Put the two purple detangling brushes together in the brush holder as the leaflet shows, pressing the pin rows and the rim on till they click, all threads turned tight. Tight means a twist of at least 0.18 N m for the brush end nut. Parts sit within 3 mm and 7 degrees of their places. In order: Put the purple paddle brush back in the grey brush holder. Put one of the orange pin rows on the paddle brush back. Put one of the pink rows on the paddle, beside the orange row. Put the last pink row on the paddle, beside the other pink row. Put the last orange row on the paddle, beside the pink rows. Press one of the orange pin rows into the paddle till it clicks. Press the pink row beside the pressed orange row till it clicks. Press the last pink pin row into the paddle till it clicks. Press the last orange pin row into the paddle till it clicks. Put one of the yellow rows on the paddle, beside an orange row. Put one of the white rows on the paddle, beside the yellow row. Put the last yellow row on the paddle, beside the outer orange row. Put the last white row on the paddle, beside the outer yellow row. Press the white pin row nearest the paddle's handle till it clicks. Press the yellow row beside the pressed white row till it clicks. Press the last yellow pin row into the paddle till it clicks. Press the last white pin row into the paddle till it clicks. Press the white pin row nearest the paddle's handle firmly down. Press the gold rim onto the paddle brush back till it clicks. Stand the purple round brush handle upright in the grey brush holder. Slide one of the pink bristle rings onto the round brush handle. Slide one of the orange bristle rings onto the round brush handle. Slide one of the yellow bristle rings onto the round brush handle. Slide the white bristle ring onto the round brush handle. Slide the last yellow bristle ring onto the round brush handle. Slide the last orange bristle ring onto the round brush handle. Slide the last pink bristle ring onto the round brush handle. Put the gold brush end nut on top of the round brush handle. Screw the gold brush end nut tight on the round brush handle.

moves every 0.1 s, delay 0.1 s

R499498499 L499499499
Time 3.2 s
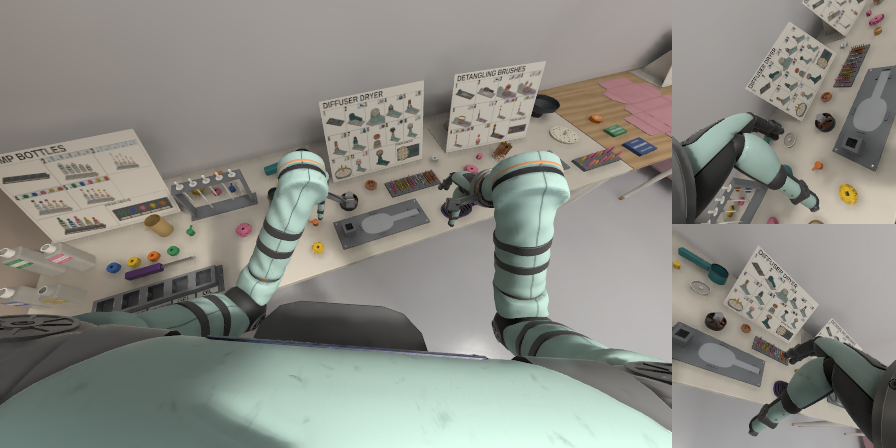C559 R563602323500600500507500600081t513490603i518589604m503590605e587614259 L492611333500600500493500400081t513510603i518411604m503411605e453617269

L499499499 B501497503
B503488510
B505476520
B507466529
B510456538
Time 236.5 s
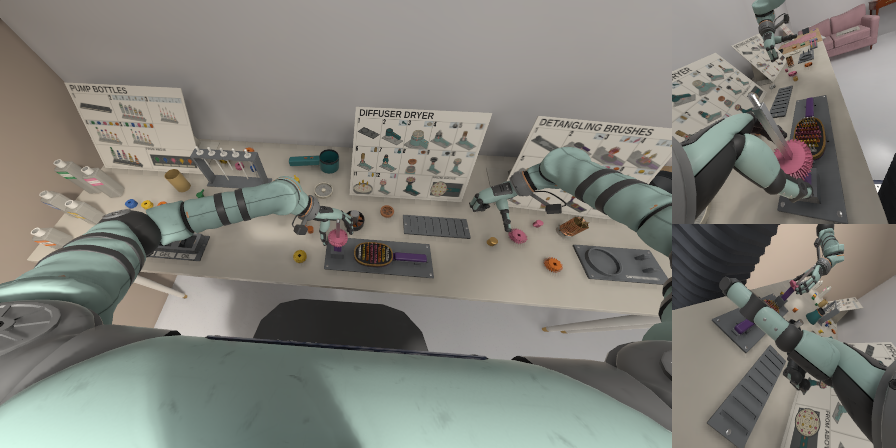C560 R602637338500600500400500509000t604516535i516528563m504529562e623565272 L501641320519592466412501453066t512500604i518422605m504422605e407589294

Rt474478545i502526540m500516530
Rt450476554i501550538m499538540
Rt428484546i501555520m499554532
Rt437494526i500538502m499546514
hold
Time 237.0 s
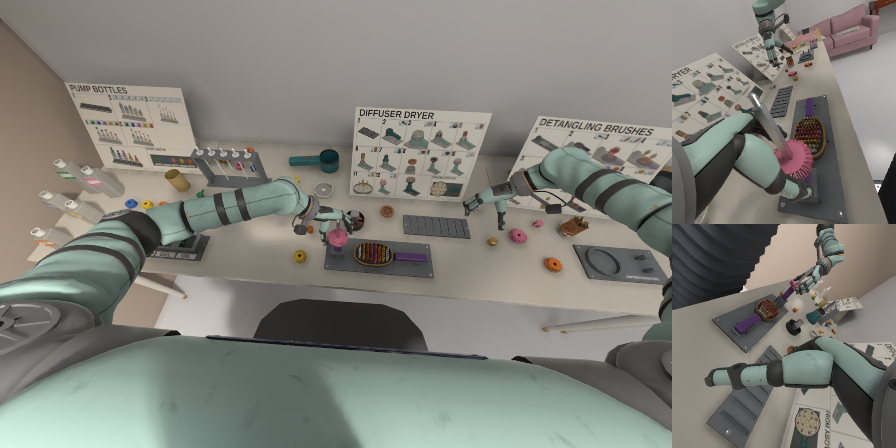C560 R602637338500600500400500509066t557489593i518572607m504562604e623565272 L501641320519592466412501453067t512500604i518422605m504422605e407589294

Rm500511498
Rt491501500i500502499m500504499
L499497500
Rt496500500 L498493502
L495487507
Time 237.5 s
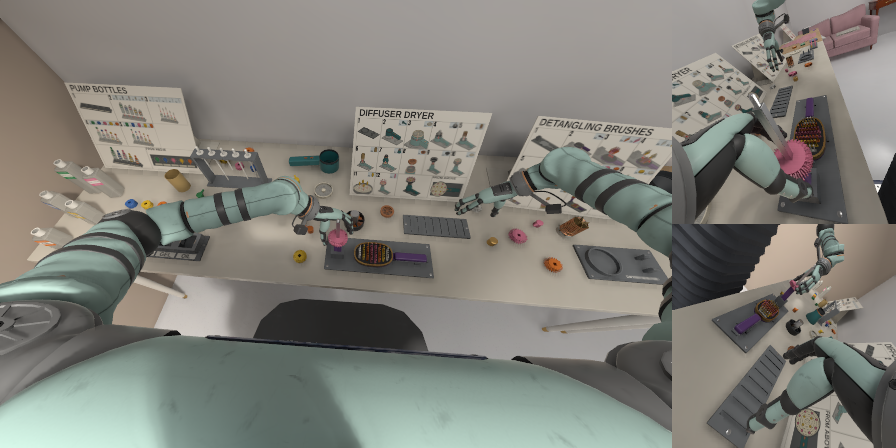C560 R602637338500600500400500509081t514490603i518586605m503589605e623565272 L501641320519592466412501453067t512500604i518422605m504422605e407589294

L492481512
L491475515
L490470516
L491465513
L494462506
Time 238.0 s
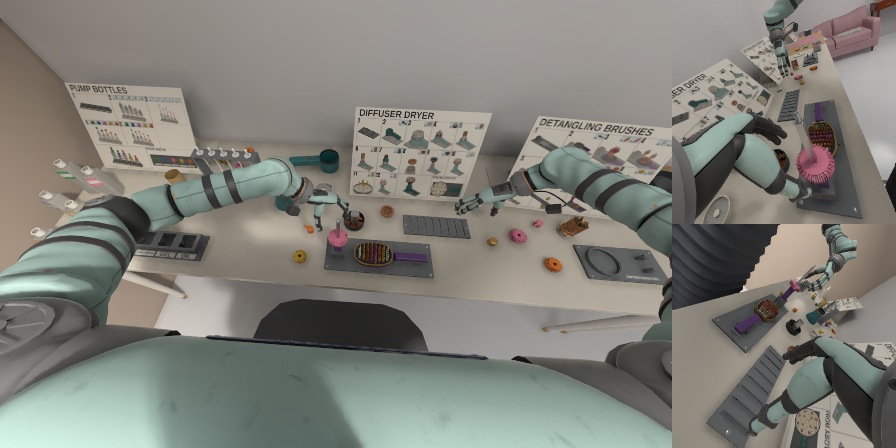C560 R602637338500600500400500509081t513489603i518585605m503590605e623565272 L498629327519592466412501453067t512500604i518422605m504422605e404582298

L498466501
L499475500
L499485499
hold
hold
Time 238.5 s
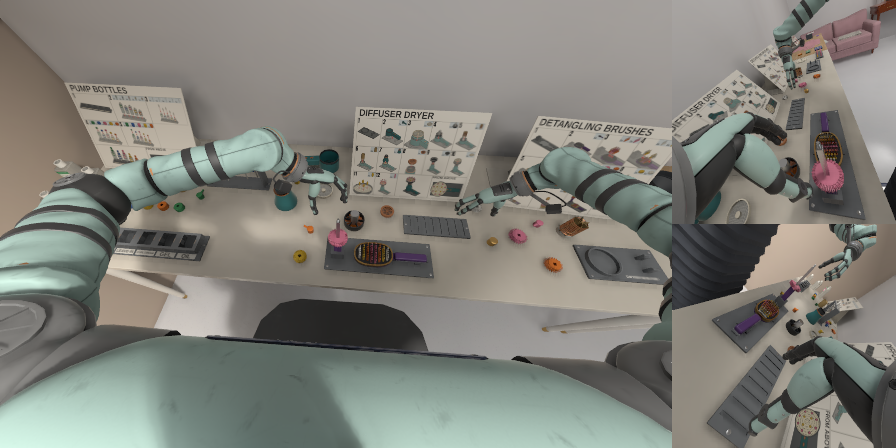C560 R602637338500600500400500509081t513489603i518585605m503590605e623565272 L496615329519592466412501453067t512500604i518421605m504422605e401573301

hold
R499501499e499509500 L500501499
R499508499e498525496 L500508499e500508502
R499516499e497538495 L499517499e499515503
R499522499e496542496 L499522500e499519504
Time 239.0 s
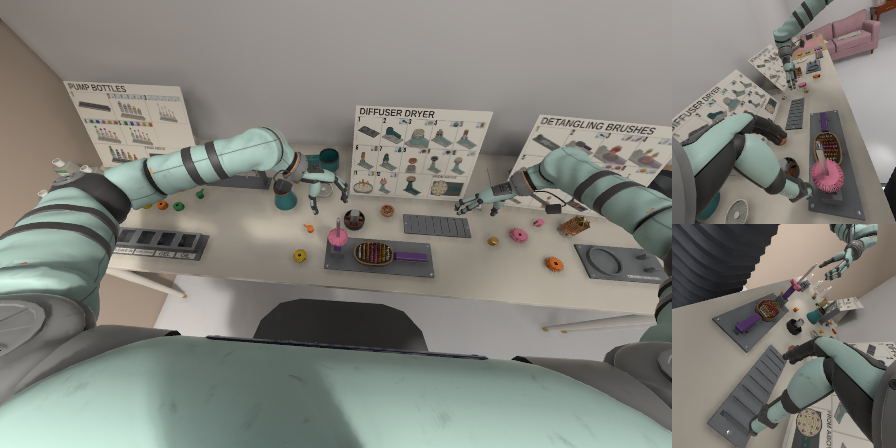C560 R602638337500600500400500509081t513489603i518585605m503590605e623568271 L497615329519592466412501453067t512500604i518421605m504422605e402573301

R499523499e497539497 L499523500e499520504
R500519499e498534498 L499520499e499519504
R499515499e499530498 L499515498e498517505
R499509499e501525498 L499508499e497512506
R499501499e500515499 Le498505505
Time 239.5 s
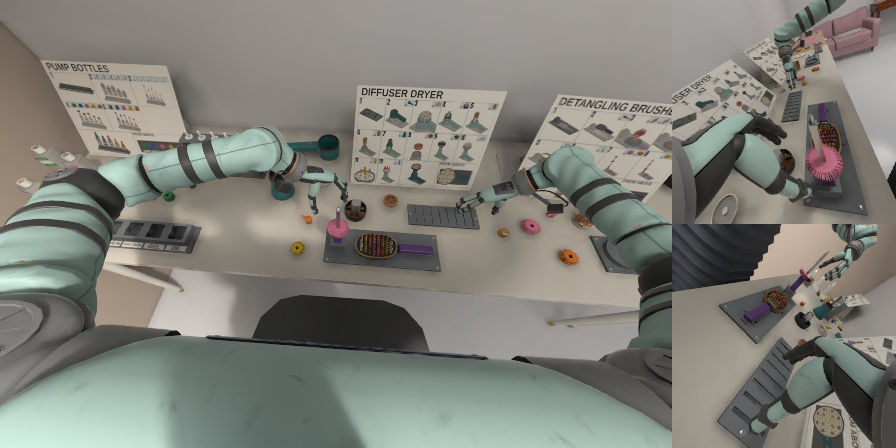C562 R602638334500600500400500509081t513489603i518585605m503590605e621577264 L496616325519592466412501453067t512500604i518421605m504422605e400571299

R500497499
hold
hold
hold
Re496505501 L499499499
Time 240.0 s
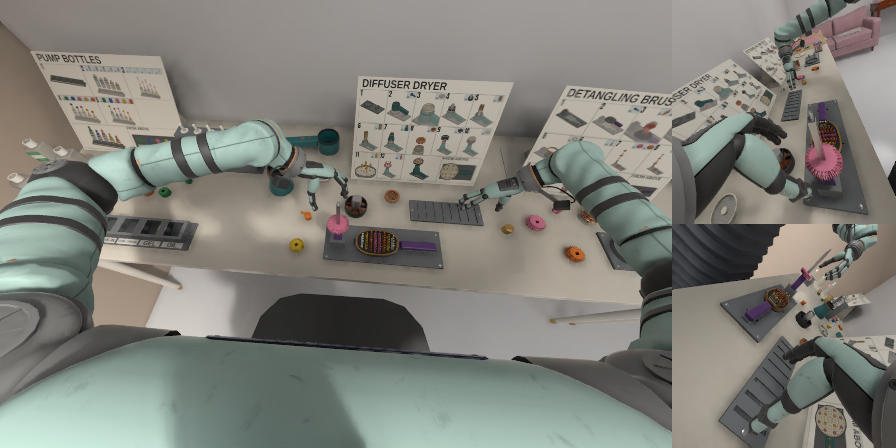C562 R602636333500600500400500509081t513489603i518585605m503590605e622577263 L496613324519592466412501453067t512500604i518421605m504422605e400569299

Re491516500
R498499499e486524500
Re483527500
Re481526502
Re478524505
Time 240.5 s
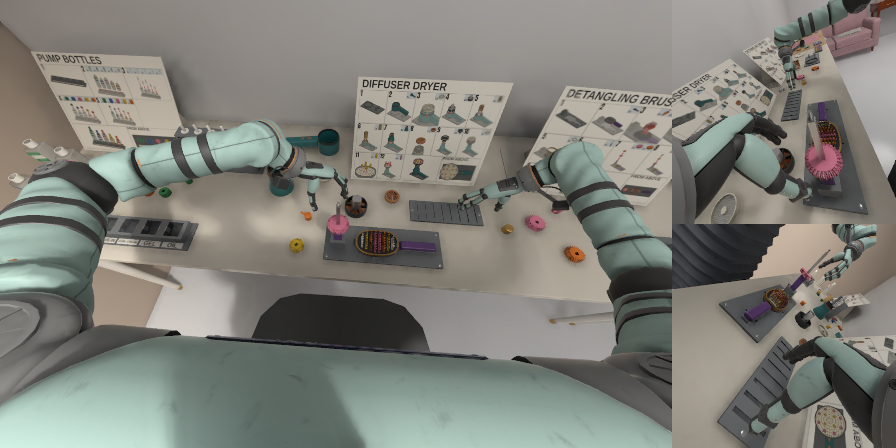C562 R602636333500600500400500509081t513489603i518585605m503590605e617586262 L496613324519592466412501453067t512500604i518421605m504422605e400569299

Re476522507
Re476519508
R499499499e483512507
Re493504505
hold
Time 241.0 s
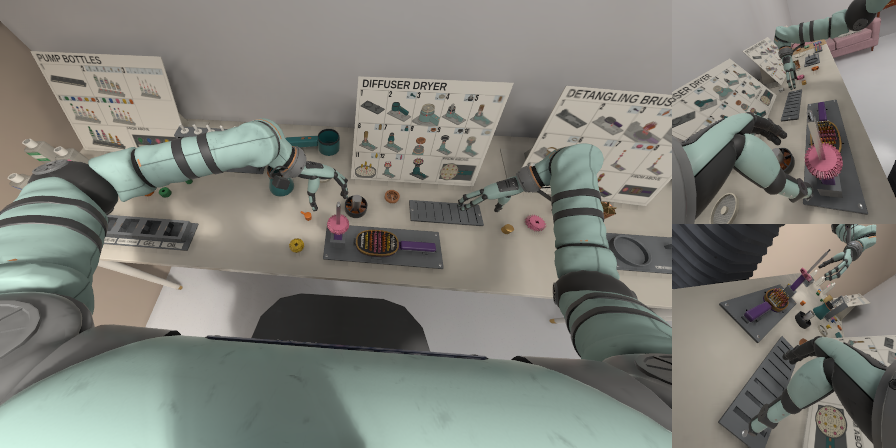C562 R602636333500600500400500509081t513489603i518585605m503590605e606597264 L496613324519592466412501453067t512500604i518421605m504422605e400569299

hold
R499498497500502500500t500501500i500501500m500498500
R499498494499506501500t500506501i500497500m500493500
R499498489499510502500t500510501m500489500
R499499486499514503500i500497500m500495500
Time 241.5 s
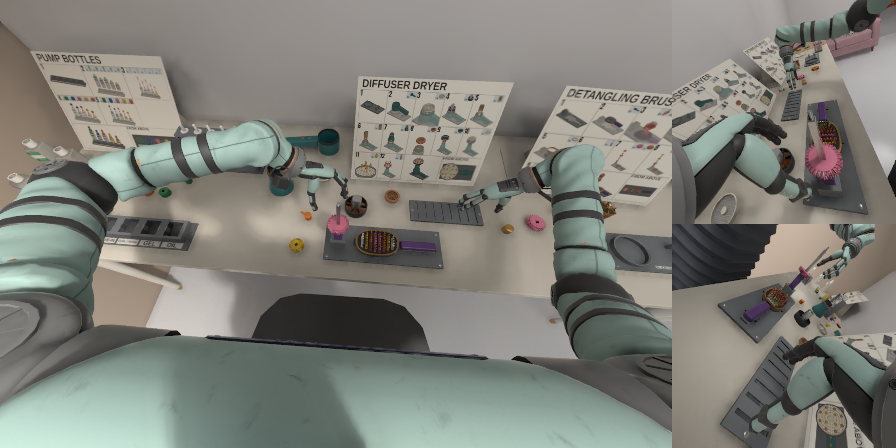C562 R602636332499600499401499514081t513491604i518585606m503587605e606598262 L496613324519592466412501453067t512500604i518421605m504422605e400569299

R499499484499516504500i500496499m500495500
R499499483498516504500t500503500i500499500m500498500
R499499483498517504500t500509501i500494501m500495500
R498499484498517504500t499500500i500499500m500499500e495512476
R498499484498517504500t500498500
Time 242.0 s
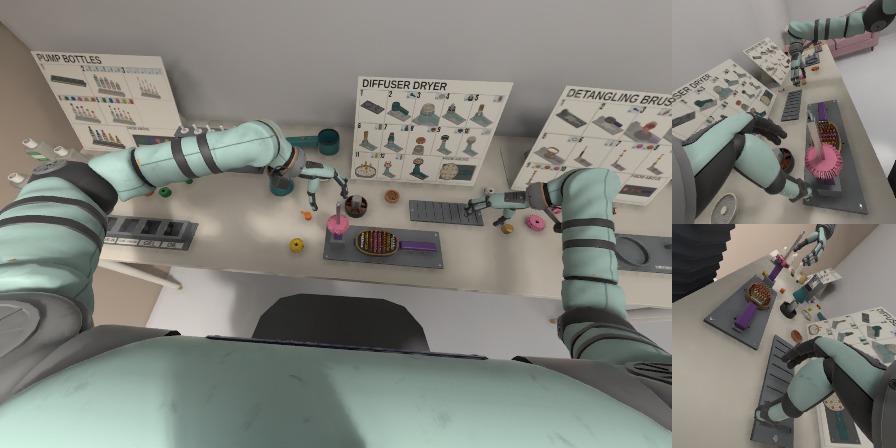C562 R601636323493600498410494542064t513502605i518580606m503578605e607603248 L496613324519592466412501453067t512500604i518421605m504422605e400569299

R499499483498517504500
R499500483498517504500
R499500483498517504500t500499500
R498499483498517504500
R498499483498516504500e488508477
